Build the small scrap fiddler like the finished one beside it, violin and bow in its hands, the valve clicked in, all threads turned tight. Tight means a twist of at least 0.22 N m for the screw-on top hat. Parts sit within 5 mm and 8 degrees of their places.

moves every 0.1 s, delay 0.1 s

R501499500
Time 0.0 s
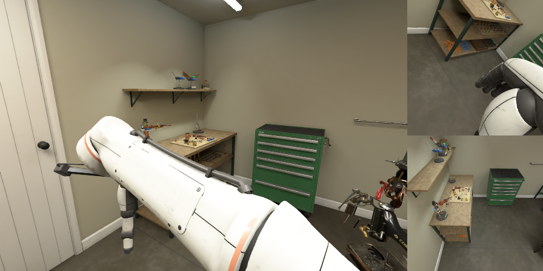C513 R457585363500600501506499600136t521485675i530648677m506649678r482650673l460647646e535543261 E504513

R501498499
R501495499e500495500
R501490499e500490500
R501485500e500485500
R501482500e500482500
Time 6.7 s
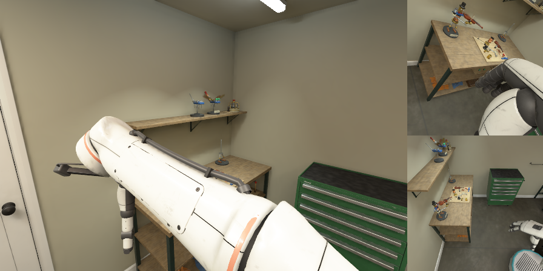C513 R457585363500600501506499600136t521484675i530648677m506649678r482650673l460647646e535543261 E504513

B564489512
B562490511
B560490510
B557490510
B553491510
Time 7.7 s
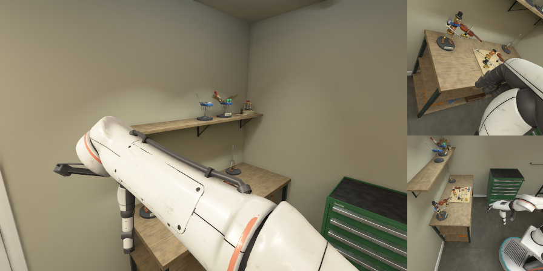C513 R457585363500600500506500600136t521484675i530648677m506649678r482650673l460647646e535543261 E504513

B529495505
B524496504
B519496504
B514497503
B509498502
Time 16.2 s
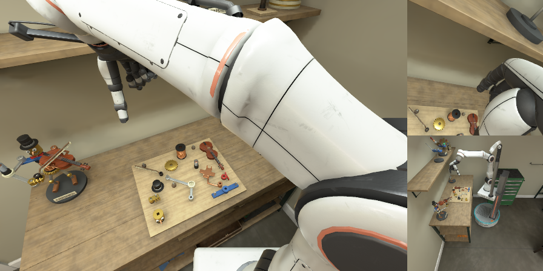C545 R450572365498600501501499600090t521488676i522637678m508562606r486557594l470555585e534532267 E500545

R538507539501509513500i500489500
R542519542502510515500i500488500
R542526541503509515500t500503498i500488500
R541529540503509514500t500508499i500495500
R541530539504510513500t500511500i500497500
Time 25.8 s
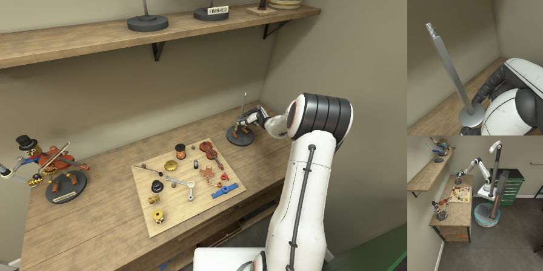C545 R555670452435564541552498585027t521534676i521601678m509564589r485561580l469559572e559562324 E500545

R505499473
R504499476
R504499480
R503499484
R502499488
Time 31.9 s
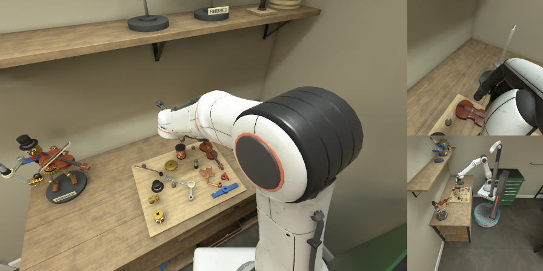C545 R485652402479592533583499555051t521517677i521616678m509562605r486557593l470555584e523537286 E500545

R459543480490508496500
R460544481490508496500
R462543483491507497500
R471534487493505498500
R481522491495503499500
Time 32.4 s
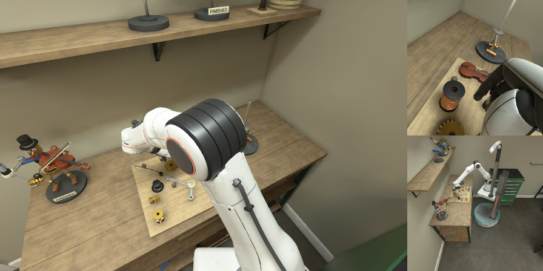C545 R463676391492598520591499542051t521517677i521616678m509562605r486557593l470555584e501551301 E500545

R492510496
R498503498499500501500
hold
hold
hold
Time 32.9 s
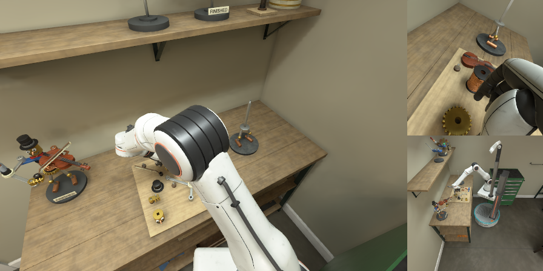C545 R459680390493598517592500540051t521517677i521616678m509562605r486557593l470555584e495556304 E500545

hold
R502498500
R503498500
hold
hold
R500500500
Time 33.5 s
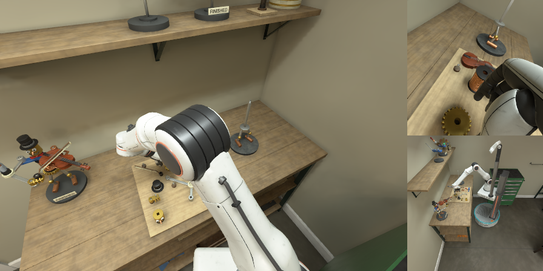C545 R460680390492598517592500540051t521517677i521616678m509562605r486557593l470555584e496555304 E500545

R498505507
R496511512
R498519509
R500523503
R501520500
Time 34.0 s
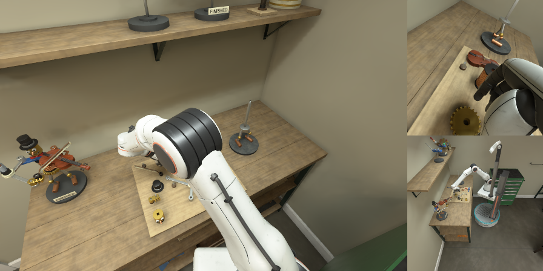C545 R459686394493598517592500540051t521517677i521616678m509562605r486557593l470555584e493560307 E500545

R501514499500500501500
R501507498
R501501499
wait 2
R501500499
R501501499
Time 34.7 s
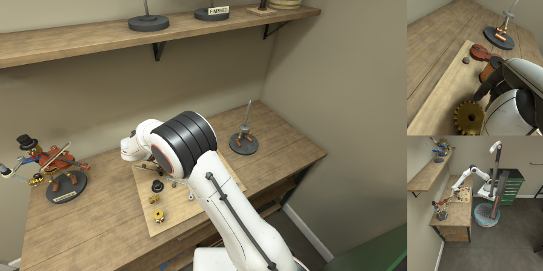C545 R459692394492598517592501540051t521517677i521616678m509562605r486557593l470555584e491563309 E500545

R501499499
Ri500501499
hold
hold
hold
Ri500500501
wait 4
Rt500504500i500496500
Rt500505500i500495500
Rt500505500
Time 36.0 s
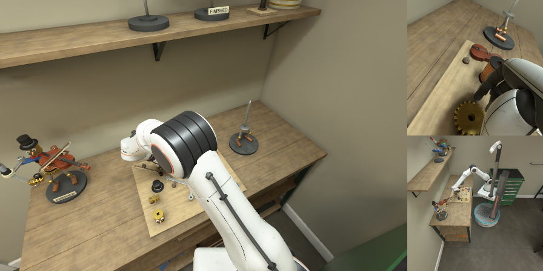C545 R459692394492598517592501540050t521517677i521616678m509562605r486557593l470555584e491563309 E500545

Rt500504500i500495500
Rt500499500i500495500
R501500499i500495500
Ri500494500
Ri500494500
Rt500503500i500497499
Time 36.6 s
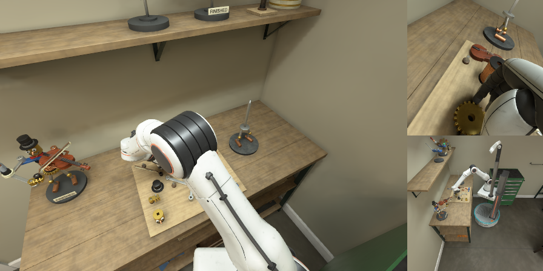C545 R459692394492598517592500540044t522519677i521607679m509562605r486557593l470555584e491563309 E500545

R500500499t500515499i501487498m500500497r500500498l500501498
Rt501526496i502476495m500499495r500500496l501500496
Rt502532494i504470493r500500496l501501496
R502499500500500501500m500500495r500500496l501501496
R502498500499500503500t502531494i504468492m500500495r500500496l501501496
R502498500498500505500r500501496
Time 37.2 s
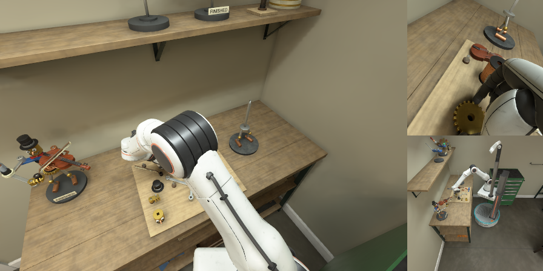C545 R459692394491598516592502540039t521523676i522606678m509561599r486557588l470557579e492563309 E500545

R502498500498500506500m500500496r500501496l500501497
R503501499497500505500t502527495i503471493m500500496r500501496l500501497
R502501499498500503500
R501499499500500501500t503529493i504474493m500501496r499501497l500501497
R500498498
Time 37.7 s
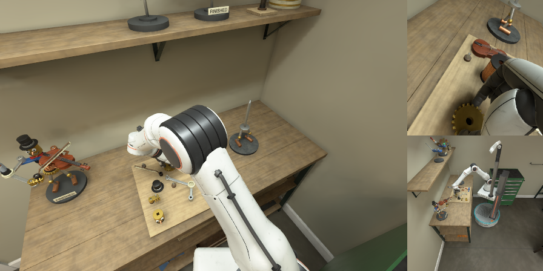C545 R459691394482598513591512539030t521528677i521599677m509561593r486558582l470558575e496560309 E500545

R500496499t503529493r499502498l500501498
R501494499m500502498r500502498l500501499
R501491499
R501487499
R501482500
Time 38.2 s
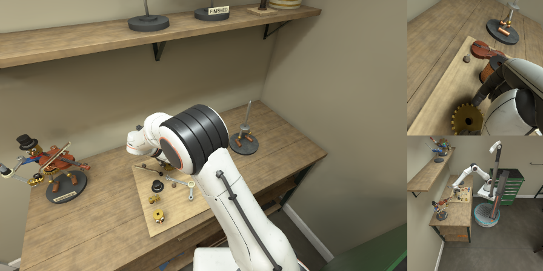C545 R459689394483598513591511539032t520528676i522599677m509564589r486560580l469559572e496559308 E500545

R501476499
R501475499
R501485499
hold
Rt505530493
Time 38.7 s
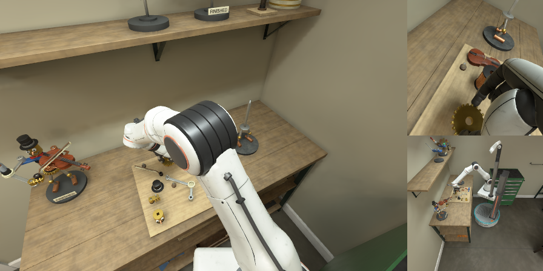C545 R459680394483598513591511539032t520528676i522599677m509564589r486560580l469560572e499555305 E500545

hold
R502496499
R507493501
R514489503
R522484505500501501500
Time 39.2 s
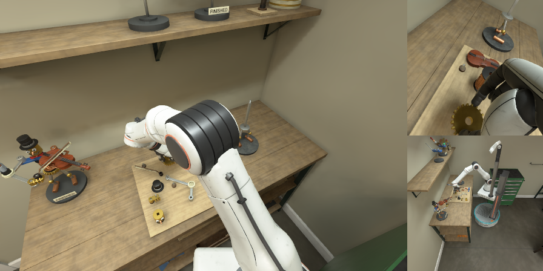C545 R461679394483598513591511540032t521528677i522599677m509564589r486560580l469560572e500554305 E500545

R530480507
R537475511500501501500
R542473513
R545471514500501501500
R544472515501502501500
